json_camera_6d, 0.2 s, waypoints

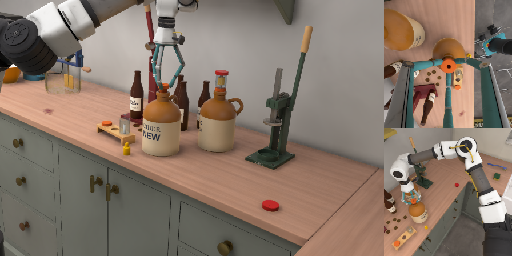R -100 -154 1489, -6 94 33, -97 2 -23, 35, tips 0 -22 198, 21 13 199, -21 13 198. Camera 598, 7 -94 -33
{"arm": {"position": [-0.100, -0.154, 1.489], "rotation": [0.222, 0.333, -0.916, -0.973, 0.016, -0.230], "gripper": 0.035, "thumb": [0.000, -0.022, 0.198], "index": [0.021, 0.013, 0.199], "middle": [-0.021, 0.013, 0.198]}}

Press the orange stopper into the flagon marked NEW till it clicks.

{"arm": {"position": [-0.100, -0.141, 1.493], "rotation": [0.222, 0.333, -0.916, -0.973, 0.015, -0.230], "gripper": 0.020, "thumb": [0.000, 0.006, 0.188], "index": [-0.017, -0.010, 0.180], "middle": [0.018, -0.010, 0.180]}}
